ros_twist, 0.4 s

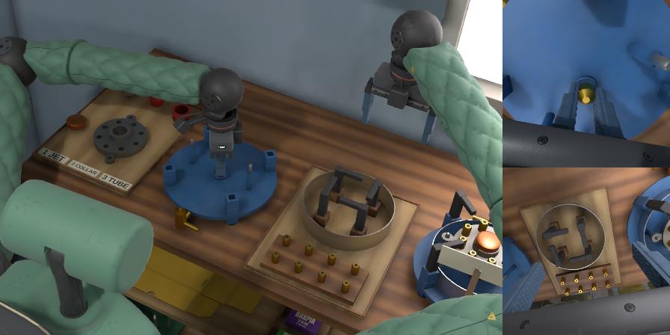R 677 -298 258, 0 0 -100, 0 -100 0, 110. L 592 40 58, 0 0 -100, 85 52 0, 20. Camera -453 -546 1188, 65 32 -69, 47 -88 4

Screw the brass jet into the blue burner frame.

right_twist: {linear: {x: 0.000, y: 0.000, z: 0.000}, angular: {x: 0.00, y: 0.00, z: 0.00}}
right_gripper: {position: 0.110}
left_twist: {linear: {x: 0.000, y: 0.000, z: 0.000}, angular: {x: -0.02, y: -0.01, z: -0.01}}
left_gripper: {position: 0.035}
